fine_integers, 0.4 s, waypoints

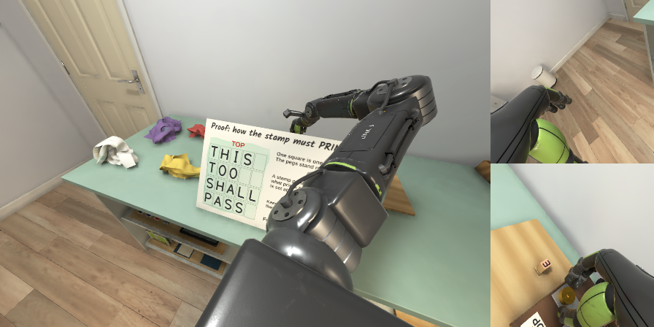R 196 -802 55, 1 0 -100, 52 -85 0, 33, tips 15 23 124, 24 71 126, 6 71 125, -10 41 65, -22 39 59. L 524 267 245, 0 0 -100, -100 0 0, 96, tips 15 12 123, 21 -106 124, 4 -106 125, -13 -107 122, -28 -104 102. Base. Head -60 40. Camera 62 -76 486, 38 -66 -65, -87 -50 0
19579,-80158,5487,30237,8477,148,3293,1526,2293,12440,2352,7088,12583,650,7083,12544,-1008,4069,6518,-2172,3929,5867,52378,26682,24543,22192,-22217,-7,9600,1509,1201,12308,2108,-10566,12423,399,-10620,12530,-1252,-10691,12154,-2813,-10437,10222,0,0,0,-10521,7014

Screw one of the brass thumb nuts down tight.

19596,-80119,5548,30168,8844,0,3067,1519,2549,12440,2350,6734,12584,650,6836,12543,-1017,4053,6480,-2154,3935,5878,52395,26735,24521,22188,-22206,-13,9600,1509,1201,12308,2108,-10566,12424,399,-10619,12530,-1252,-10691,12154,-2812,-10436,10222,-12,-6,-2,-10497,7004
